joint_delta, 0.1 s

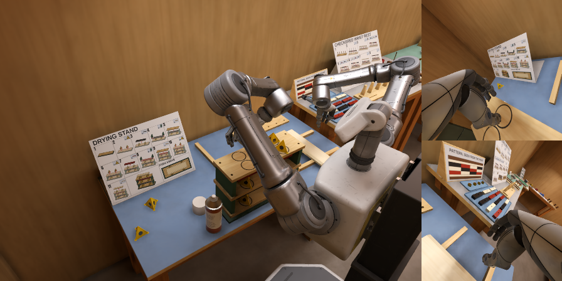R joints 108 102 -121 118 -111 90 -53, 421 -537 152, 0 0 -100, -2 -100 0, 40, tips 14 22 134, 26 79 136, 6 78 136, -11 44 71. L joints 129 31 -102 103 -82 100 -48, 489 25 296, 3 19 -98, -68 -71 -16, 40, tips 14 -22 134, 26 -78 136, 7 -79 136, -10 -43 71. Torso joints 593. Base. Camera -141 785 1085, 57 -54 -62, -69 -72 -1

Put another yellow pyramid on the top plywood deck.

R500500500500500500500499t500501500m500499500r500500500 L474571465525434471452499t500500500i500499500m500500500r500500500 B500500500
